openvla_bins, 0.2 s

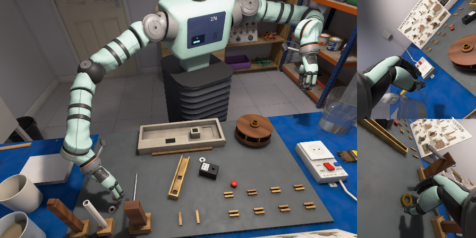R -217 249 662, 7 75 66, 75 39 -53, 46, tips 13 10 105, 17 69 105, 3 69 105. L 483 -128 751, 7 79 61, -1 -61 79, 16, tips 13 -25 105, 18 -54 106, 3 -54 105. Base. Camera 650, -7 -75 -66

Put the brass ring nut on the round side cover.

129 133 133 128 127 127 146 128 128 128 128 128 128 128 128 128 128 128 128 128 128 128 52 128 128 128 128 128 128 128 128 128 128 128 128
